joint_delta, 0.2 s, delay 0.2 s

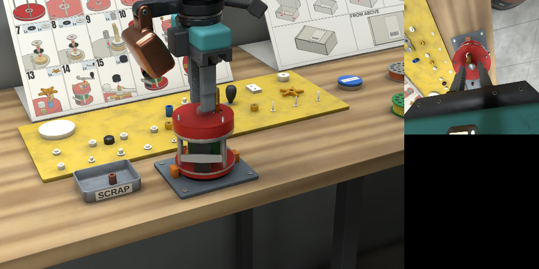R joints -30 1 104 0 75 -41, 585 301 128, 0 0 -100, -95 32 0, 28. Base. Camera -62 898 515, 66 -60 -45, -69 -73 -3

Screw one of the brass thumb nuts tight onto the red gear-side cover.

R556491473500537444495 B500500500
